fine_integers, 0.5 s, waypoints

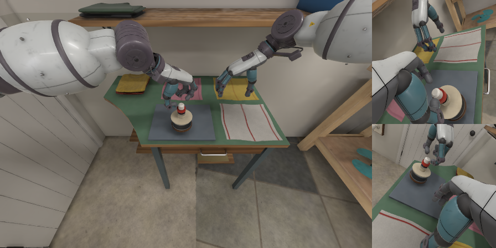R 745 -207 896, -1 0 -100, 9 100 0, 96, tips 21 -1 153, 34 116 155, 9 116 155. L 665 21 901, 2 0 -100, -64 77 -2, 25, tips 24 -26 133, 25 -89 135, 9 -54 93. Base. Head 0 48. Camera 254 0 1236, 67 0 -74, 0 -100 0
74453,-20732,89604,-1394,-31298,67,9616,2121,-67,15322,3379,11569,15493,887,11609,15468,66517,2085,90101,-10591,29394,-155,2487,2387,-2648,13263,2480,-8946,13487,861,-5405,9288,0,0,0,10,8381

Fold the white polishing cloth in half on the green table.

74445,-20737,89611,-1395,-31300,66,9636,2128,-56,15326,3370,11556,15484,880,11696,15468,66515,2095,95095,-10592,29397,-140,2994,2378,-2294,13562,2359,-9304,13692,862,-5387,9229,10,-11,0,-10,8378
